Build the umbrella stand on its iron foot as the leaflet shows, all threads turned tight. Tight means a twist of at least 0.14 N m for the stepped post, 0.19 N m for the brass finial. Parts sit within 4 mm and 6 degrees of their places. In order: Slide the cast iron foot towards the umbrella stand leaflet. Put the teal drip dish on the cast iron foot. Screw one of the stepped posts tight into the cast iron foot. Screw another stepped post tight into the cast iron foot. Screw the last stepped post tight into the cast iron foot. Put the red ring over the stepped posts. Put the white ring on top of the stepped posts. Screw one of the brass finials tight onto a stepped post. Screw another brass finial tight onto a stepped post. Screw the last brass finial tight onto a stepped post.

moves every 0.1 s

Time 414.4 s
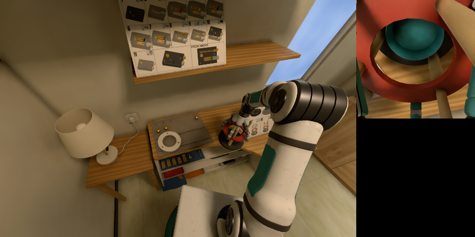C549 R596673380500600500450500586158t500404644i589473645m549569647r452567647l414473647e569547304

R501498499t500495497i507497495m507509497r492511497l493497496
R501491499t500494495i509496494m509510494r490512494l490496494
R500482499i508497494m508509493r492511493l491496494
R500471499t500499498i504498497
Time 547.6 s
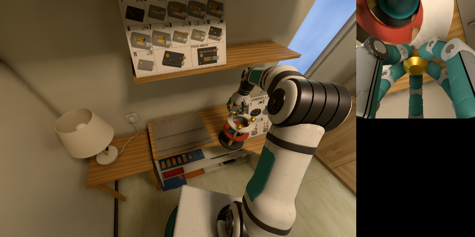C549 R588643393500600500463500593023t500480646i519494646m511516646r489516646l481495646e564543300

R500498499500549501500
R500498499500549500500
R500498499500549500500
R500498499501549500500
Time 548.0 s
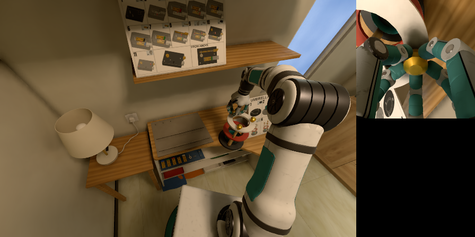C549 R588643393500600499536501593023t500480646i519494646m511516646r489516646l481495646e564544301

R500498499501549500500
R500498499500549500500
R500498499500549500500
R500498499501549500500
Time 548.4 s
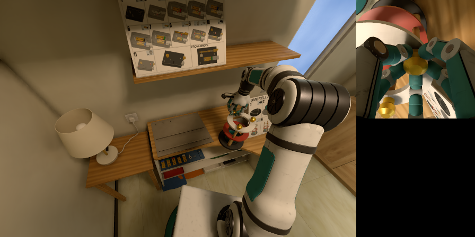C549 R588643393500600499589500545023t500480646i519494646m511516646r489516646l481495646e564544301

R500498499501549500500i463513469r521468469l540508467
R500497499500549500500
R500497499500547500500
R500498499500544500500
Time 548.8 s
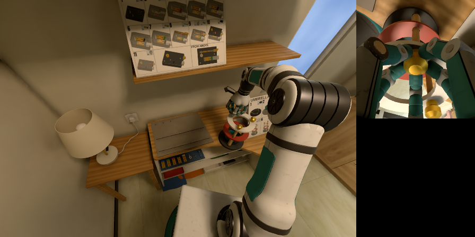C549 R588643392500600500597500474023t500480646i519494646m511516646r489516646l482495646e564544300

R500497499500541500500
R500497499500540500500
R500497499500535500500i463515469m474468467
R501497499500521500500m472469467r518467470l540506468
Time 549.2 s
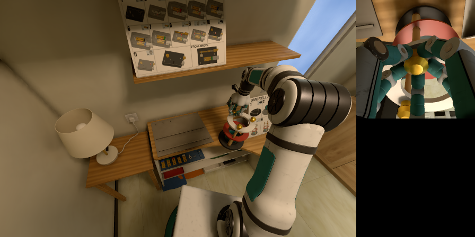C549 R588643392500600500567500426023t500481646i518491646m515514646r493517645l482497646e564544300

Ri463518468m471471467r516466470l540503468
R501497500i464519468m470471467r514465470l540501468
hold
Rt500520488i474512482m480478481r513476482l528503481
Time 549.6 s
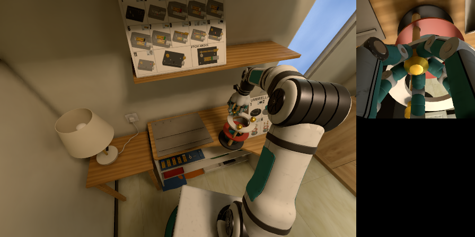C549 R588643393500600500562500422023t500481646i518490646m515514646r493517645l482497646e564544301

Rt500505498i493504497m494495497r503494497l508501497
Rt500499500i500500501m501500500r500501500l499500500
Ri500500499
Rt500499499i500500499m500500499r500499499
